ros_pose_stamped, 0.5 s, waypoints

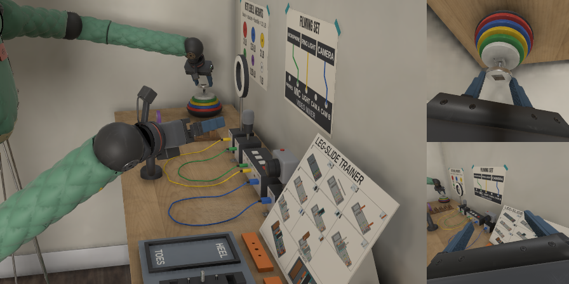R 562 -585 373, 83 56 -7, 55 -77 32, 110. L 912 672 141, 34 47 -82, -82 58 -1, 53. Base. Camera 292 -1665 738, 26 91 -34, 96 -28 -1
right_pose: {position: {x: 0.5625, y: -0.5855, z: 0.3727}, orientation: {x: -0.657, y: -0.324, z: -0.674, w: 0.093}}
right_gripper: {position: 0.1100}
left_pose: {position: {x: 0.9122, y: 0.6718, z: 0.1411}, orientation: {x: -0.439, y: 0.846, z: 0.135, w: 0.269}}
left_gripper: {position: 0.0530}
base: {forward: 0.0000, left: 0.0000, turn_left: 0.000}

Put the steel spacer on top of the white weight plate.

right_pose: {position: {x: 0.5625, y: -0.5856, z: 0.3726}, orientation: {x: -0.657, y: -0.323, z: -0.674, w: 0.093}}
left_pose: {position: {x: 0.9130, y: 0.6716, z: 0.1366}, orientation: {x: -0.440, y: 0.846, z: 0.136, w: 0.269}}
left_gripper: {position: 0.0431}
